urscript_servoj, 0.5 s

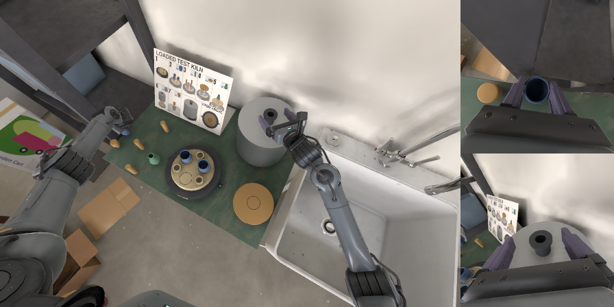R joints 29 19 -39 90 -19 -24 -143, 656 5 285, 74 60 -32, 63 -78 0, 94. L joints 38 45 -41 31 -29 -44 -63, 506 717 45, 9 57 -82, 99 -16 0, 48. Torso joints 550. Base. Head 20 66. Camera 216 20 860, 38 14 -91, 34 -94 0
servoj([0.5133, 0.3370, -0.6839, 1.5712, -0.3287, -0.4211, -2.4933]) # right
rq_move(0) # right
servoj([0.6690, 0.7781, -0.7120, 0.5454, -0.5093, -0.7715, -1.1017]) # left
rq_move(124) # left
set_torso([0.550])
set_base([0.000, 0.000, 0.0000])
set_head([0.3474, 1.1511])

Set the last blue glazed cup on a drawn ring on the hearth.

servoj([0.5127, 0.3385, -0.6834, 1.5725, -0.3295, -0.4211, -2.4927]) # right
servoj([0.5652, 0.9142, -0.6399, 0.8690, -0.6878, -0.8770, -0.9433]) # left
rq_move(141) # left
set_base([0.000, 0.000, -0.0005])
set_head([0.3456, 1.1511])
